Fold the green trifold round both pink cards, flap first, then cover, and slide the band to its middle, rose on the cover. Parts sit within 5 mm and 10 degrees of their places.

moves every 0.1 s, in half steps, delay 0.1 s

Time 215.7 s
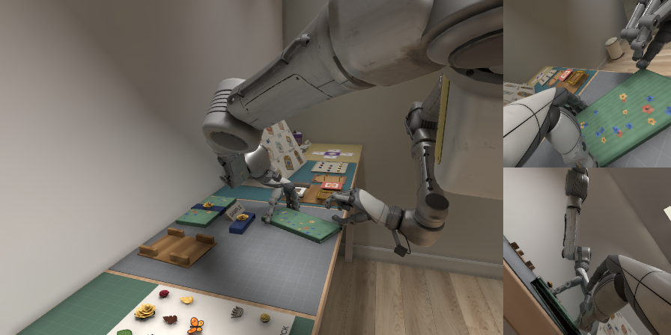C515 R552590460426540555452412500012t516530623i518571624m507547580r489544571e631532492 L521600482500600501428500430104t509511633i525391635m507389635r488390632e494513389

R499498496 Lt499487503r500501500
Lt499487503
Lt499487503i499510502
R501494498 Lt499487503
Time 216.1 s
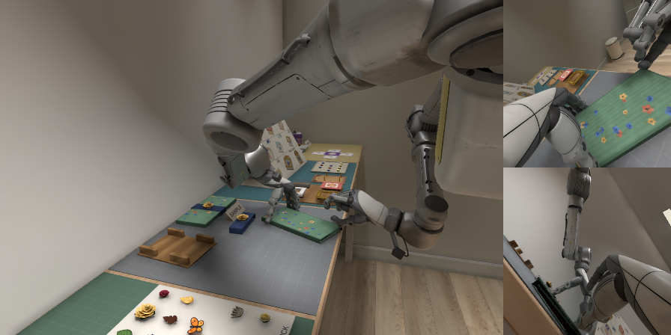C515 R551590459427539556453412499012t516530623i518571624m507547580r489544571e631535491 L521600482500600501428500430104t509511633i525391635m507389635r489390631e494513389

R504484501e513490503 Lt499487503
R505472505e528482504 L499498494t499487503r501502500
R506466507500498498500e531470509 L498498490500498500500t499487503
R500466508501494496500 L494500483t499487503
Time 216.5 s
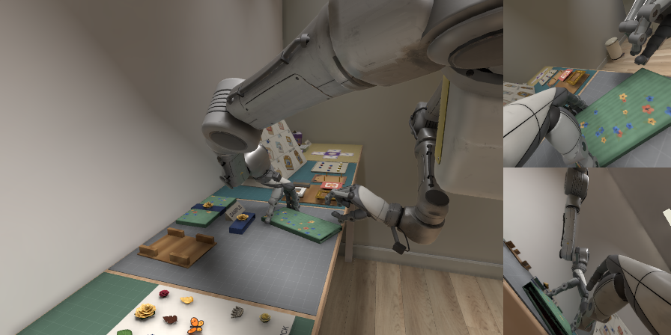C515 R552586460427539556452412499012t516530623i518571624m507547580r489544571e634533491 L521600482500600500428500430104t509511633i525391635m507389635r489390631e494513389

R490472509502486489500 L488500474500496500500t499487503
R477480507503482485500 L482498467501494498500t499487503
R473490506502480483500 L476500458501492498500t499487503
R471496507502480481500 L475500453500490500500t499487503r499502501
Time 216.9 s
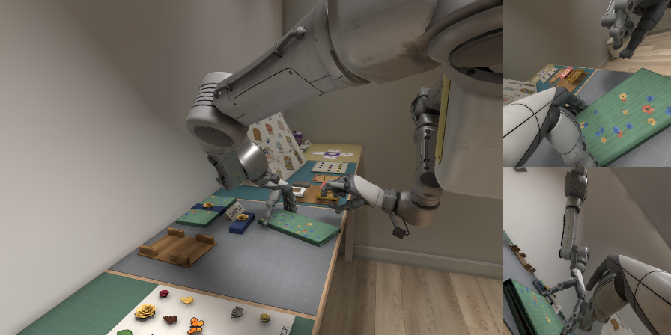C515 R549582462425545549445416493012t516530623i518571624m507547580r489544571e636523496 L518600477500600501431501428104t509511633i525391635m507389635r489390631e488510386

R471498507504480481500 L474498451500490500500t499487503
R471498507504480481500 L476498450500490498500t499487503
R470498505502480481500 L474500451500492498500t499487503r500501500
R470498505502480481500 L474500451500492500500t499487503
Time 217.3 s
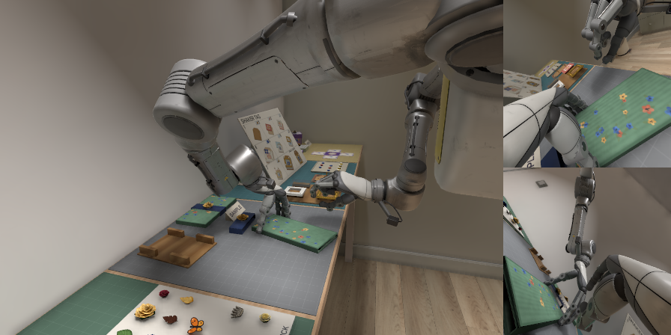C515 R542582464426554540436425483012t516530623i518571624m507547580r489544571e633513500 L512600467500600501437500423104t509511633i525391635m507389635r489390632e478506378

R471498507502480481500 L474498451500490500500t499487503
R471498507502480481500 L474500451500490500500t499487503r500502500
R470498505502480481500 L473500453500492498500t499487503
R468498505502480481500 L473498453500492498500t499487503
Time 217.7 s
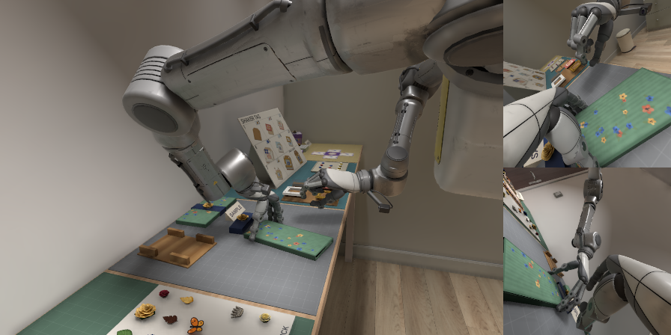C515 R536583465429564530430435472012t516530623i518571624m507547580r489544571e629503503 L507600457499600501442500419104t509511633i525391635m507389635r489390631e470501371

R468498505502480481500 L474500451500490500500t499487503r500502501
R469498507502480481500e470454511 L474500451500490500500t499487503
R469496507502480481500 L475498453500492500500t499487503
R468498505504480481500 L473500453500492500500t499487503r500501500
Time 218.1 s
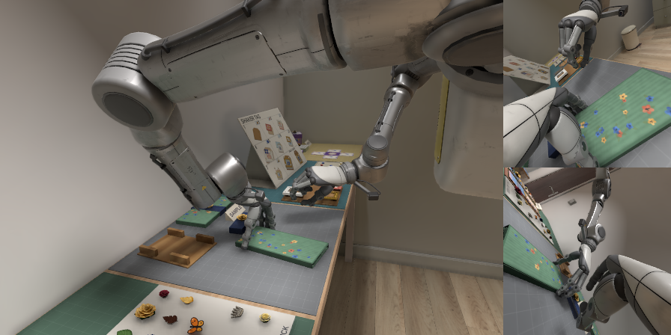C515 R529583466434573520427445460012t516530623i518571624m507547580r489544571e624494505 L501600447500600500448500415104t509511633i525391635m507389635r489390632e464498363

R468498503504478481500 L473500453500492498500t499487503
R468498505502478481500 L473498453501492498500t499487503
R468498505502480481500 L475498453502490500500t499487503
R468498505502482483500 L475500455500490500500t499487503i499510502r500502500
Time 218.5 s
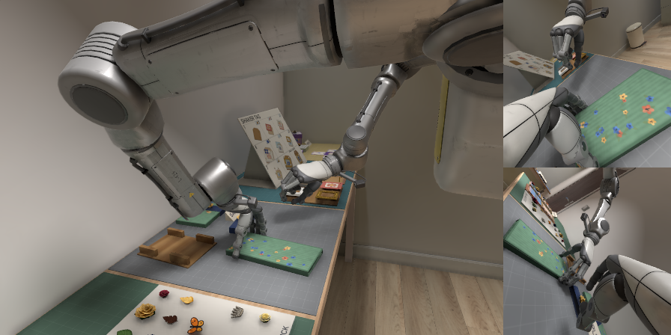C515 R523584467442581512427456447012t516530623i518571624m507547580r489544571e617486507 L495600437500600501453501412104t509511633i525391635m507389635r489390631e459495354

R468498505502480483500 L478500460498492500500t499487503
R468498505502480481500 L483498469t499488503
R466498506504480481500 L489498478498496500500t499487503r501503501
R466498504504480481500 L492498481496496501500t499487503
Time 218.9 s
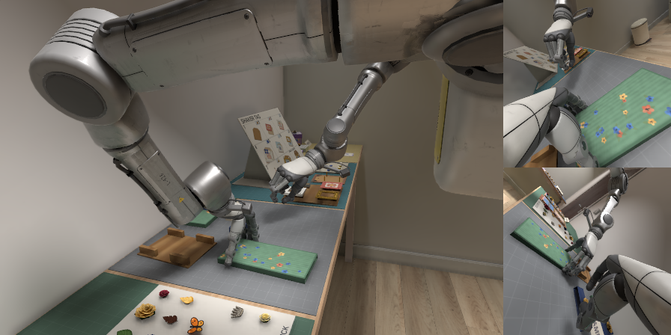C515 R516584469452588506430466436012t516530623i518571624m507547580r489544571e609481507 L491600430500600500458500409104t509511633i525391635m507389635r489390631e456493348

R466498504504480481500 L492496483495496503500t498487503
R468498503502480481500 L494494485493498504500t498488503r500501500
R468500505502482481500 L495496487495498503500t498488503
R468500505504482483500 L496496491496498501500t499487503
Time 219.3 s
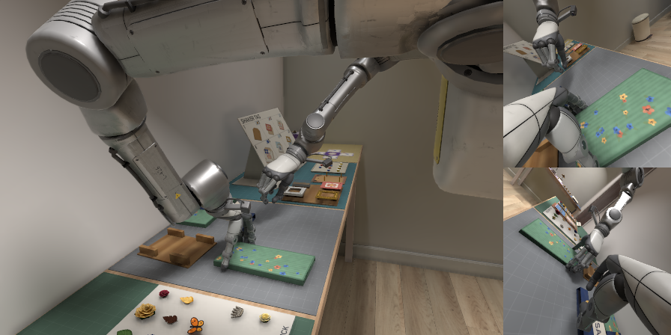C515 R509585470464593501437477426012t516530623i518571624m507547580r489544571e601480506 L489599427498600496460495408104t509510633i525392635m507390635r489390631e456488349

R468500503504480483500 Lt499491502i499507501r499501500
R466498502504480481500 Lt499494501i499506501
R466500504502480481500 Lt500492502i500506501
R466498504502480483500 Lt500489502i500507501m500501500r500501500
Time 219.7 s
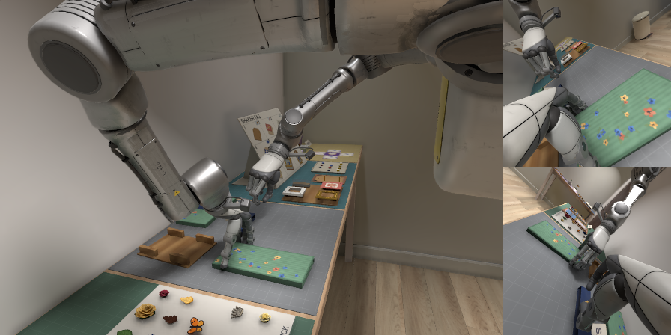C515 R503585471477597500446487417012t516530623i518571624m507547580r489544571e595485506 L488599426498600494461494408102t509509633i524393635m507390635r489391631e456486350

R467500501502480483500 Lt500490502
R467500501504480481500 Lt500490502
R468500503504482481500 Lt500491502r500501500
R468498503504482483500 Lt500493502i500505501
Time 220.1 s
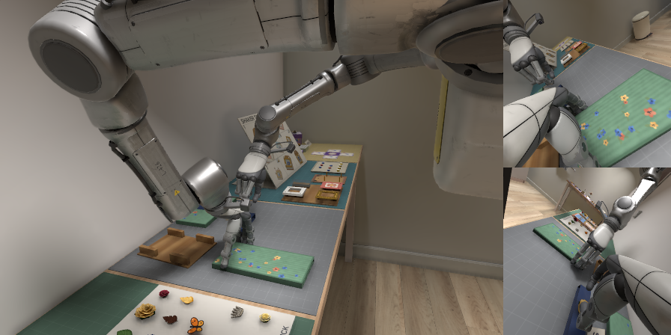C515 R496586472491600499458495409012t516530623i518571624m507547580r489544571e584490503 L488599426497600494461494408101t509509633i525393635m507391635r489392631e456486350

R476498502503486485500 Lt500495501m500499500
R484498500502490491500 Lt500495501i500504500
Lt500494501
R500498498 Lt500494502i500504501
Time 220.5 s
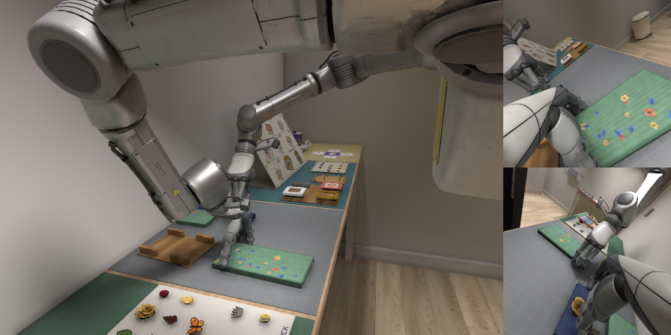C515 R492586473500600499466499406012t516530623i518571624m507547580r489544571e573492499 L488599426498600494461494408102t509509633i525393635m507390635r489392631e456486350

Lt500495501
Lt500496501i500503501
Lt500496501
L501502496502500500500t500497501i500500501r500499500
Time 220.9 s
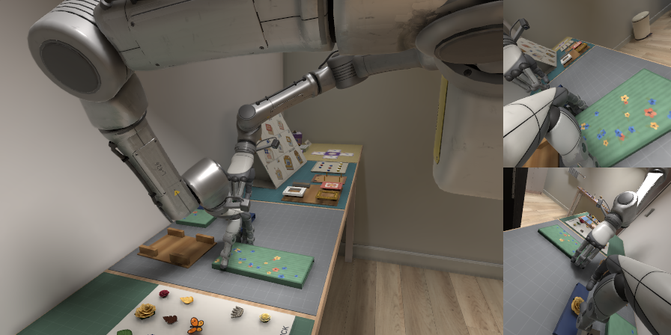C515 R492586473499600500466499406012t516530623i518571624m507547580r489544571e573492499 L488599426498600494461494408102t509510633i525393635m507390635r489392631e456486350

L501502494504500499500t500498501i500498500r500498500
L501502494506500499500i500497500r500498500
L499504496506500499500t500499500i500497499m500498500r500497500
L499504496505500497500t500497501
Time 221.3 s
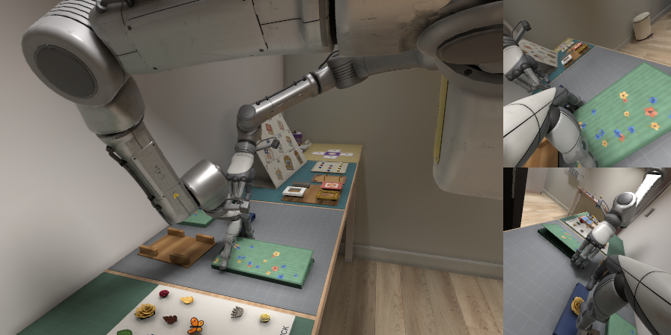C515 R492586473499600500466499406012t516530623i518571624m507547580r489544571e573492499 L488599426498600496461496408104t509512632i525390635m507389635r489390631e456487348

L501504496507500496500i500499500
L501504498507500496500t501494502
L501504498
L501504498505500497500t501491503m500502500r500502500
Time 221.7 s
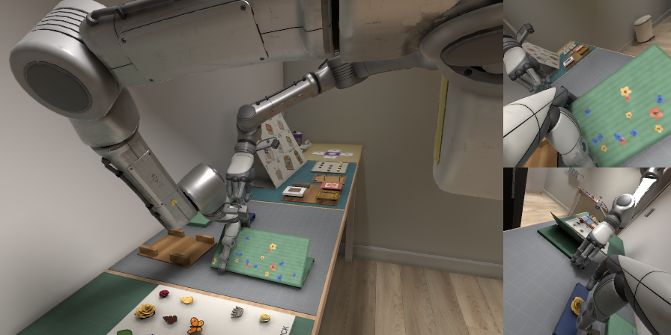C515 R492586473499600500466499406012t516530623i518571624m507547580r489544571e573492499 L488600425500600499461499408104t508515631i525387635m507387635r489388631e454491344

Lt501487504i499503501m500503501r500504500
L502504500t501487504
Lt501488504r500501500
Lt500488503m500503500r500502500
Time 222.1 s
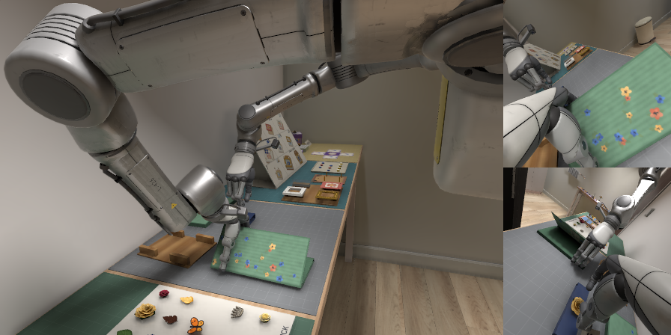C515 R492586473499600500466500406012t516530623i518571624m507547580r489544571e573492499 L488600425500600501461501408104t508514632i525388635m507388636r489390631e454492342

Lt500488503
Lt500488503i500502500
Lt500488503r500502501
Lt500488503
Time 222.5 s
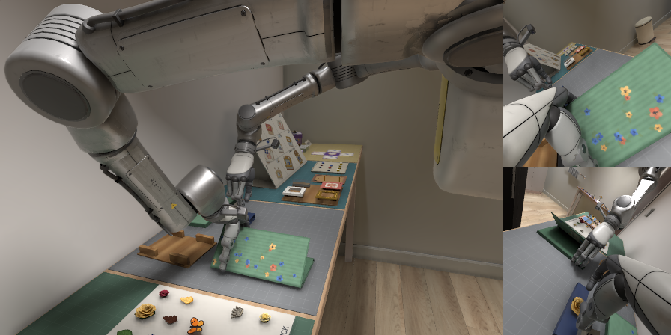C515 R492586473499600500466499406012t516530623i518571624m507547580r489544571e573492498 L488600425500600501461501408104t508514632i525389635m507388635r489390631e454493342

Lt500488503
Lt500488503r500501500
Lt500488503
Lt500488503
Lt500488503
Lt500488503
Lt500489503
L502500500t500489503i501502501
L500498498500500500500t500489503
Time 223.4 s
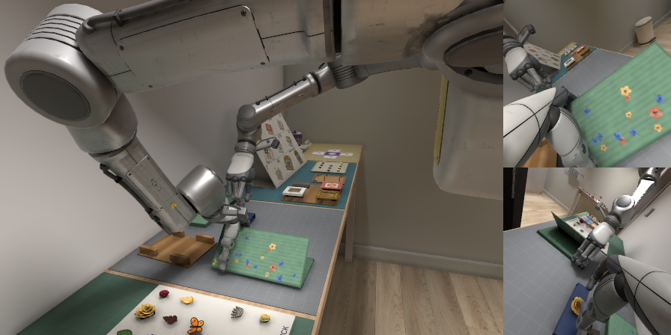C515 R492586473499600500466499406012t516530623i518571624m507547580r489544571e573492499 L488600425500600501461501408104t508514632i525388635m507388635r489390631e454493342

Lt500489503
Lt500495501i500501500m500502500
L501500498t500501500m500501500r500501500
L501498498t500502499i500499500m500499500r500499500
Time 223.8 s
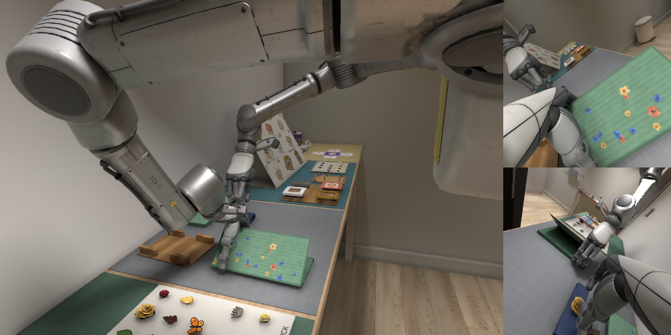C515 R492586473499600500466499406012t516530623i518571624m507547580r489544571e573492499 L488600425500600500461500408104t508512632i526388635m507388635r489390631e454491343

Lt500502499
Lt500501499i500499500m500498500r500498500
Lt500502499i500499500m500498499r500498500
Lt500503498i500498499m500498498r500497500
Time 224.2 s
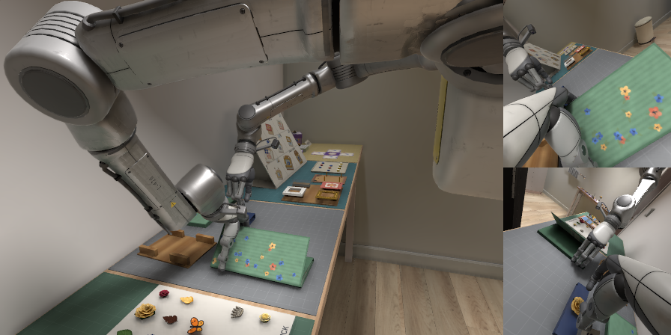C515 R492586473499600500466499406012t516530623i518571624m507547580r489544571e573492499 L488600425500600500461501408104t508515631i526387635m507386635r489389631e454492342

Lr500498500
Lt500502498i500496498m500497498r500497499
Lt500501499i500491495m500496498r500494497
Lt500499501i500492496
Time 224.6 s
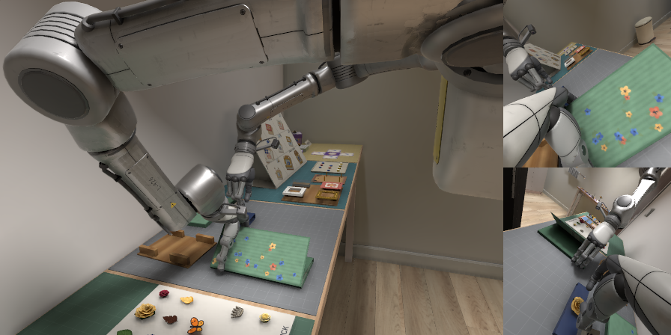C515 R492586473499600500466499406012t516530623i518571624m507547580r489544571e573492499 L488600425500600501461501408104t508518629i525388635m507384633r489386631e454492342

hold
L501500498t500501499i500491495m500497498r500497498
Li500494495r500497498
L502500500t500500499i500494497m499500500r500499499
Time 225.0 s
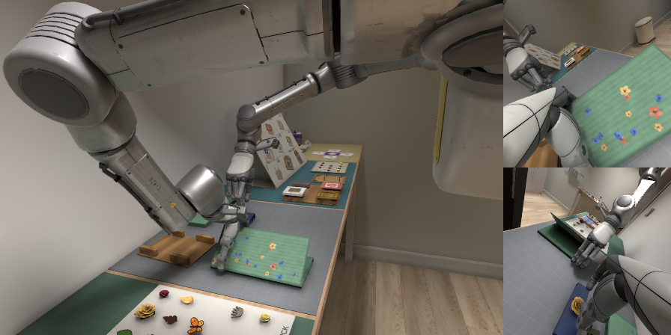C515 R492586473499600500466499406012t516530623i518571624m507547580r489544571e573492499 L488600425500600501461501408104t508518629i525383633m507380631r489380628e454492342

L502502501t500503499i500494496m500498499r500497498
Lt500504499i500497497m500497498r500497498
L503502497500502500500r500497498
L503502497
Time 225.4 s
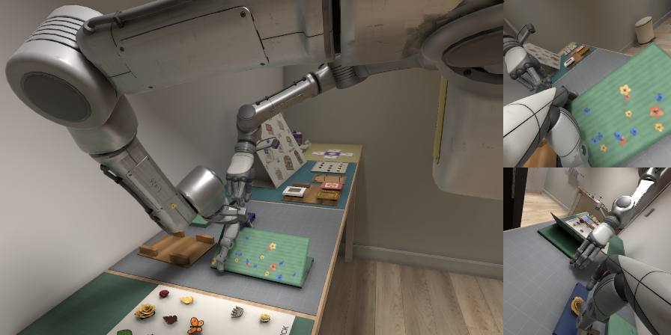C515 R492586473499600500466499406012t516530623i518571624m507547580r489544571e573492499 L488600426500600501461501408104t508521627i525375628m507377629r488376625e454493342

L503502497500504500500
hold
L501500498
hold
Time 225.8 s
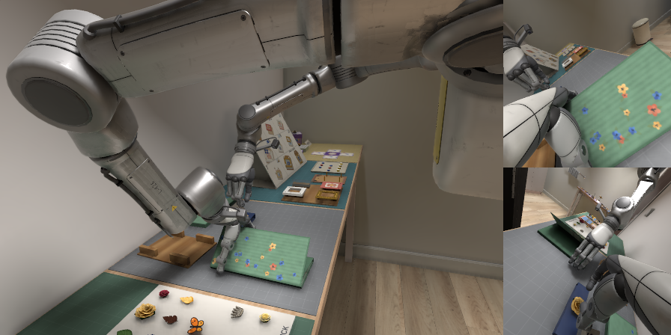C515 R492586473499600500466499406012t516530623i518571624m507547580r489544571e573492499 L488601425501600500459501409104t507522627i525376627m507376628r488375624e454494342

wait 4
L502498500
hold
hold
hold
L501500496502498501500
L500502492504498501500t500499500i500501501m500502501r500502501
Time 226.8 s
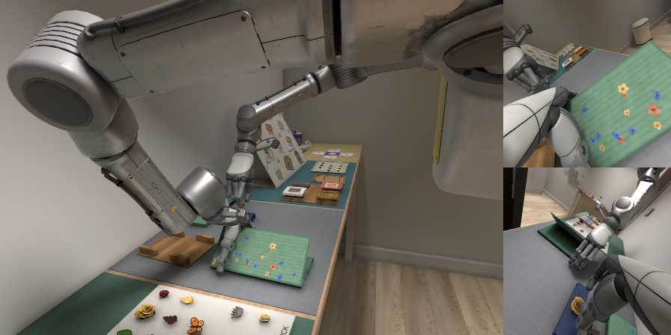C515 R492586473499600500466499406012t516530623i518571624m507547580r489544571e573492499 L488601426500600501459501409104t507522627i525376627m507376628r488375624e454494342

L500502492t499500500i499500500m500501500
L501500494t500495502i500503501m500502501
L501498496t500498500i500501501m500500501
Lt500497501i500502501m500501500
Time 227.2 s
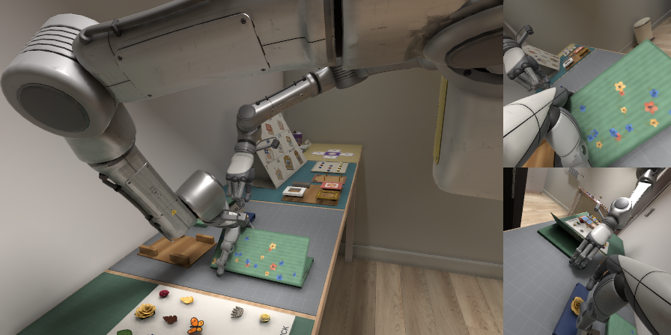C515 R492586473499600500466499406012t516530623i518571624m507547580r489544571e573492499 L488602424500600502460502408104t508520628i525378628m507377629r488376625e454495340

Lt500503499i500499500m500501501r500501501
Lt500499501i500502502m500502502r500502502
Lt500497501i500501500m500501500
Lt500501499i500501501m500501501
Lt500499500i500501500
